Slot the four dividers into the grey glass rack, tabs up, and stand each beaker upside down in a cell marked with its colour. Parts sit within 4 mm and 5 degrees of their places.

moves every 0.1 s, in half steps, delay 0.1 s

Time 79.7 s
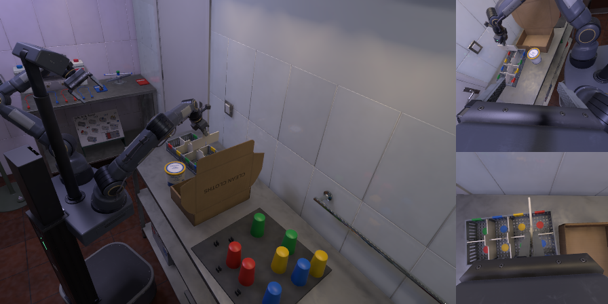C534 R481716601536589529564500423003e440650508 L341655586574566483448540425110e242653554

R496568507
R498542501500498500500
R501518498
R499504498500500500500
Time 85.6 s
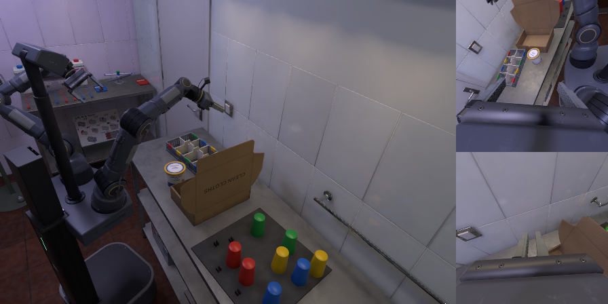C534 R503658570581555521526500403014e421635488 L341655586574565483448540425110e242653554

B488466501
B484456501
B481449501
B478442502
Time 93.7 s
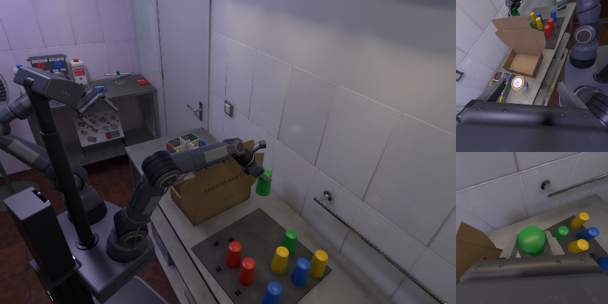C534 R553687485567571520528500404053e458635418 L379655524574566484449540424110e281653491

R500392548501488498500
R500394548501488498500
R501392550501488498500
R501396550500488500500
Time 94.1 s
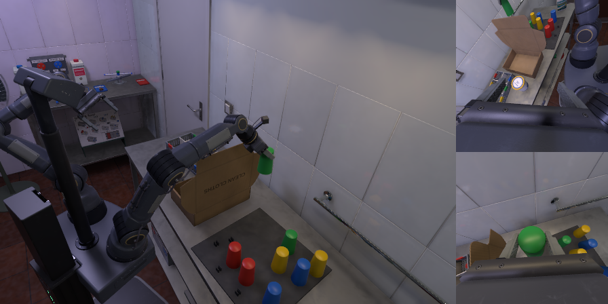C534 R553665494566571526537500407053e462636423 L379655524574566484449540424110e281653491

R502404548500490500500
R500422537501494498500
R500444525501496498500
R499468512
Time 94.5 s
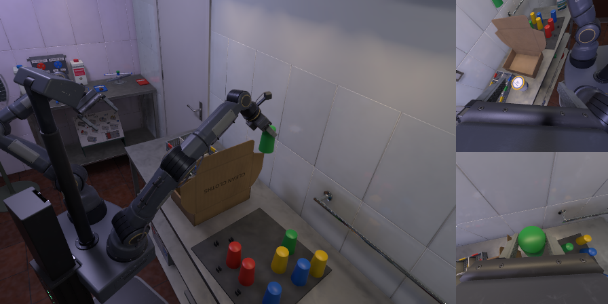C534 R553646504563571530543500410053e469641436 L379655524574566485449540424110e281653491

R499486504
hold
hold
hold
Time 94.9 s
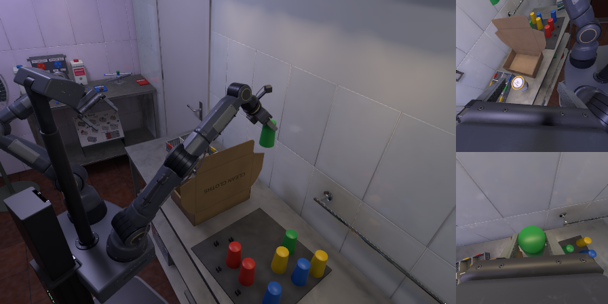C534 R553642506563571531544500410053e470642440 L379655524574566484449540424110e281653491

B501503500
B504511500
B508523500
B513536500
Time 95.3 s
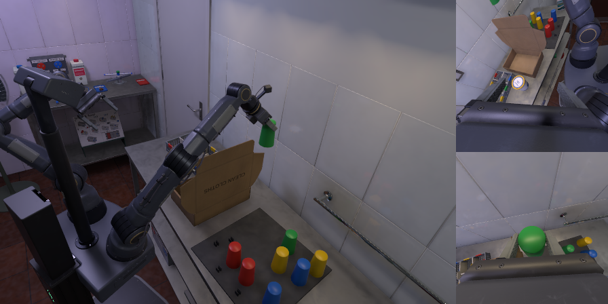C534 R553642507563571531544500410053e469642442 L378655526574566485449540424110e280653493

B517546501
B520554501
B521559501
B522562500
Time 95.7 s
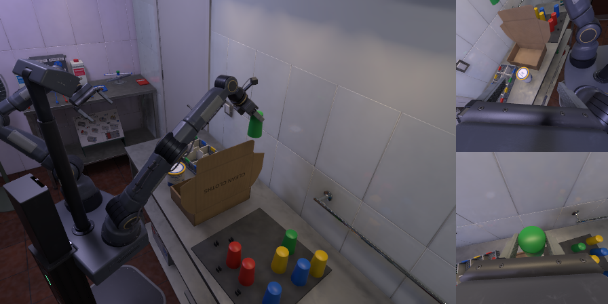C534 R540642527563571531544500410053e459642458 L366655545574566485449540424110e269653508

B523563500
B522559500
B519553501
B517547501
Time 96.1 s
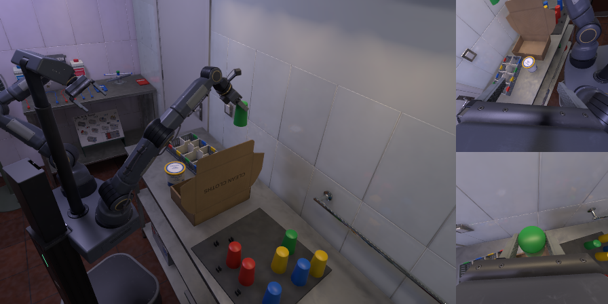C534 R527642547563571531544500410053e444642480 L352655565574565485449540424110e255653531

B513537500
B509526500
B505513500
hold
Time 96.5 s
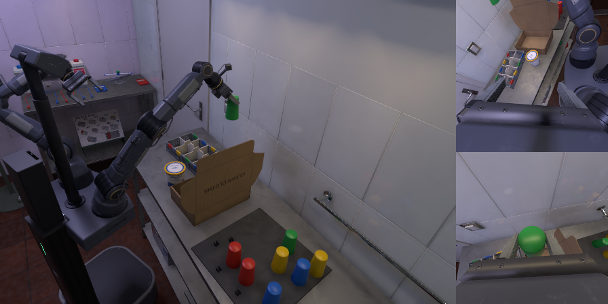C534 R517642562563571531544500410053e435642494 L343655579574565485449540424110e245653545

hold
hold
hold
hold
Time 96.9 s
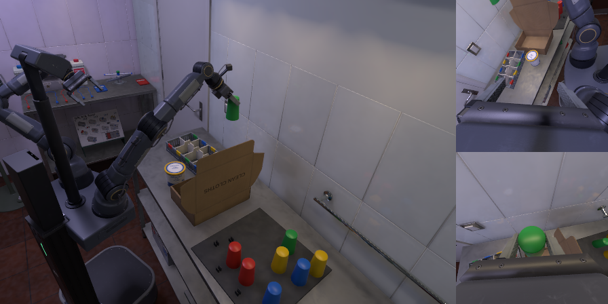C534 R518642561563571531544500410053e434642495 L343655579574566485449540424110e245653546

hold
hold
R492504506
R482512520500498500500
R468524541500496500500
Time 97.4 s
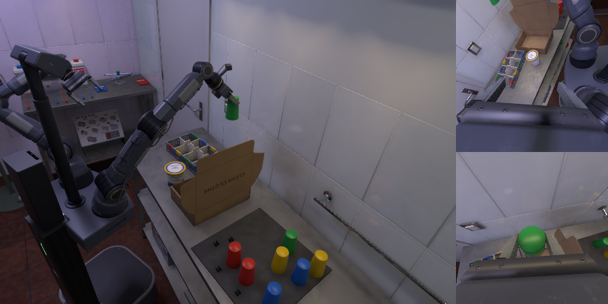C534 R517642562563571531544500410053e434642495 L343655579574566485449540424110e245653546

R457536559500494500500
R447546575500494500500
R443548580500492500500
R440550583500490500500
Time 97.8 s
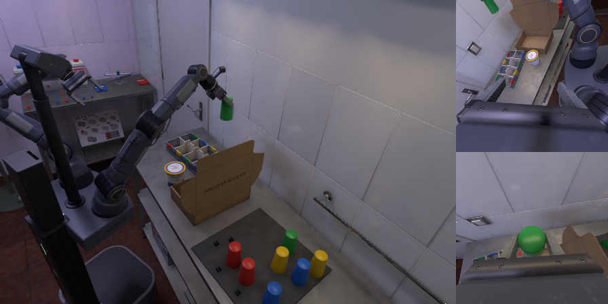C534 R509649574562571533548500412053e433641496 L343655579574566485449540424110e245653546

R440552583500490500500
R440552583502490501500
R441550581502490501500
R440550583500488500500
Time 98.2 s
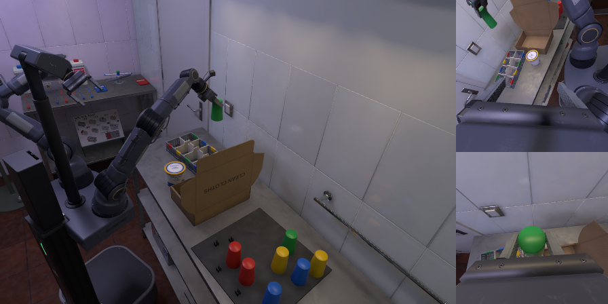C534 R498659590560571537553499415053e432641501 L343655579574566485449540424110e245653546

R440550583500488500500
R443550582500488500500
R441550581500488500500
R440550583500488500500
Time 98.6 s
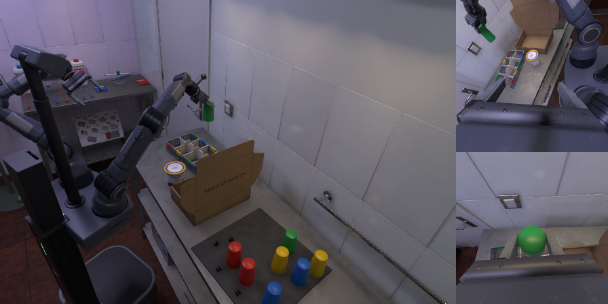C534 R485671610556571542560500420053e432644511 L343655580574566485449540424110e245653546

R441550581502490501500
R441556581502488501500
R446556579500488500500
R446562579500488500500
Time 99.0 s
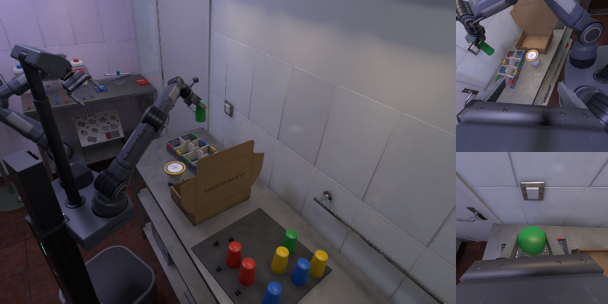C534 R472683627553571547566500425053e430649523 L343655580574566485449540424110e244653546

R447564575502490501500
R447570573502490499500
R451574567501492498500
R457584561500492500500
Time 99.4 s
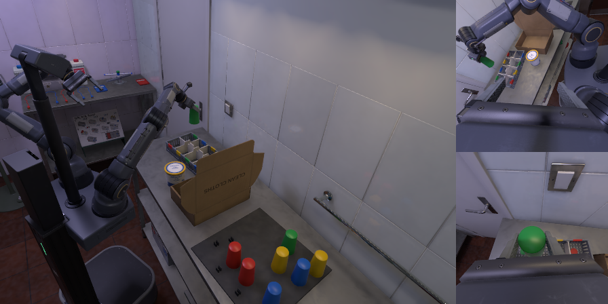C534 R461697644549571551572500430053e427657536 L343655580574566485449540424110e244653546

R464590550502492501500
R474590534502494501500
R482584520500496500500
R492562508e496520515
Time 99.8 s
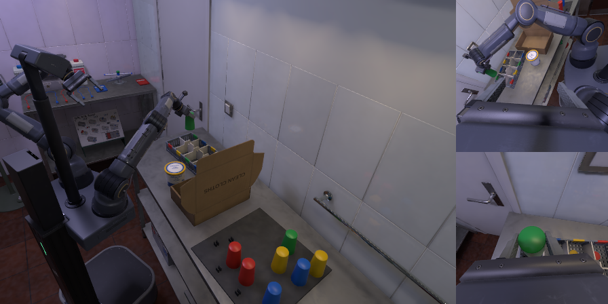C534 R453715655546571553575500434053e425667546 L343655580574566485449540424110e244653546

R498540499e496510507
R501518498
R501504496
hold
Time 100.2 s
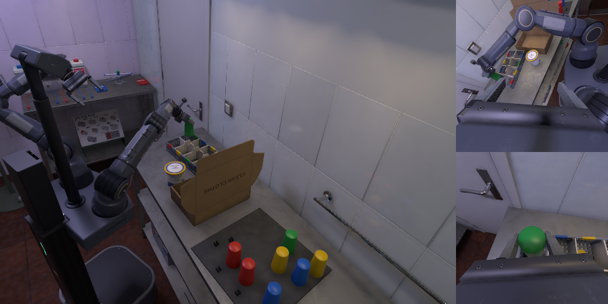C534 R452725657546571553576500435053e424670548 L342655580574565485449540424110e244653546

hold
hold
R501510496
R501526496
R501556496
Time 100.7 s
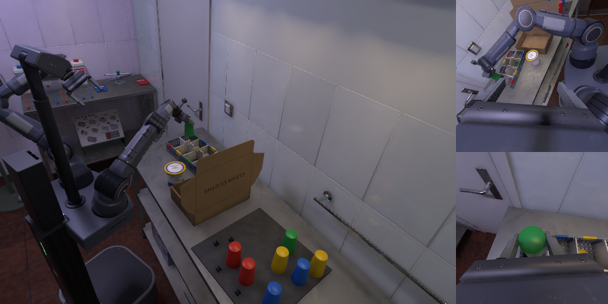C534 R452726657546571554576500435053e424670548 L342655580574565485449540424110e244653546

R501576496
R501586496
R501576498
R501556496
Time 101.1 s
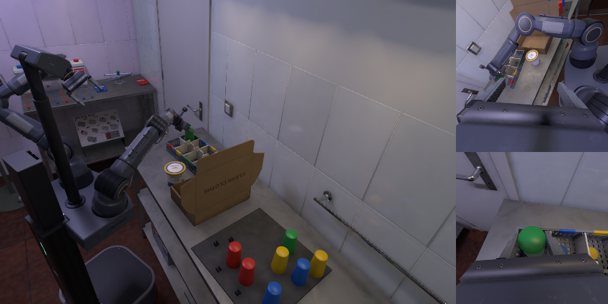C534 R452742657546571553576500435053e425675550 L343655580574566485449540424110e244653546

R499534496
R501514496
hold
hold
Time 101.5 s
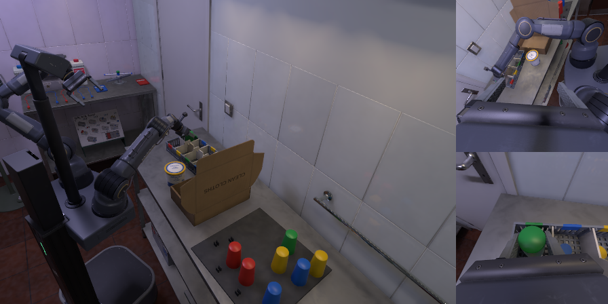C534 R453749656546571554576500435053e425678552 L342655579574565485449540424110e244653546

hold
R501502498500500500511
hold
hold
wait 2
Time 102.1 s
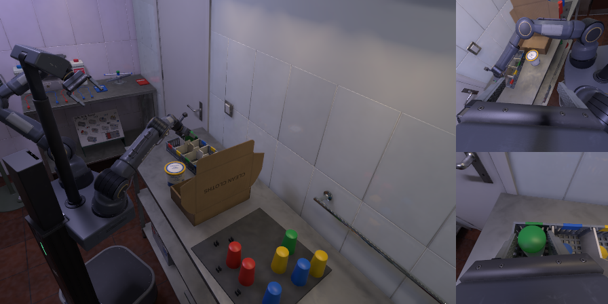C534 R453749657546571553576500435064e425678552 L343655580574565485449540424110e244653546

hold
R499490496
R499478498
R504454493
R513432483
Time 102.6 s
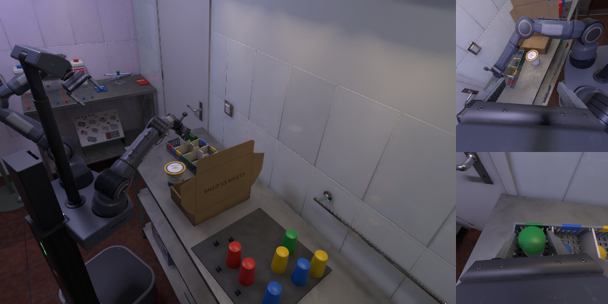C534 R452747657546571554576500435064e425678552 L343655580574565485449540424110e244653546

R528414466
R541410449
R550414437
R551416433502498501500
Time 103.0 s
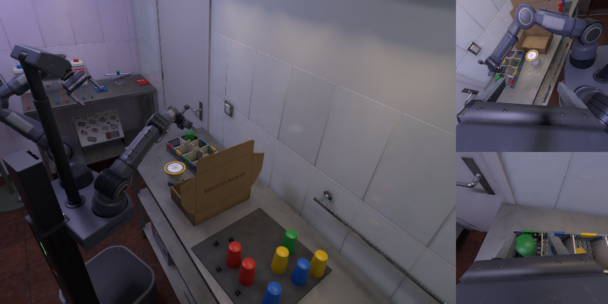C534 R456734652546571554576500435064e429668544 L342655580574565485449540424110e244653546

R552416429
R553420427
R553424427500498500500
R551426427
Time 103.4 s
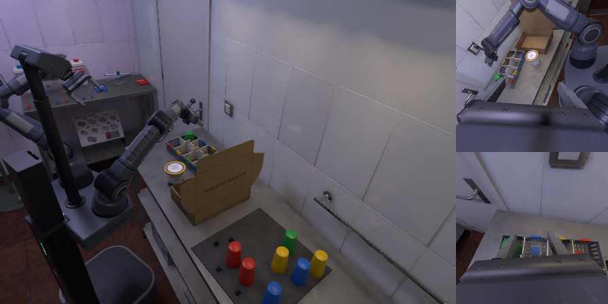C534 R467717638546570555576500436064e435657528 L343655579574565485449540424110e244653546

R551428425501498498500
R551430420
R551430419
R551432419502498501500
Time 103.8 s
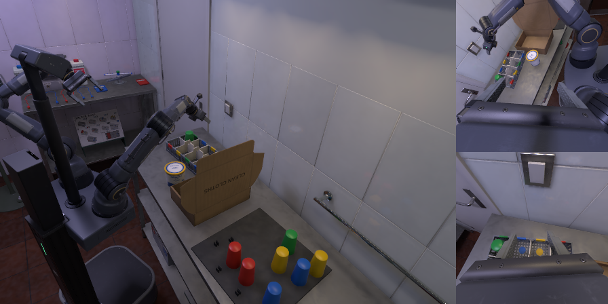C534 R479700621546569556577500437064e438650512 L343655579574565485449540424110e245653546

R552434417502498499500
R550438414
R549440412
R550442408502504499500
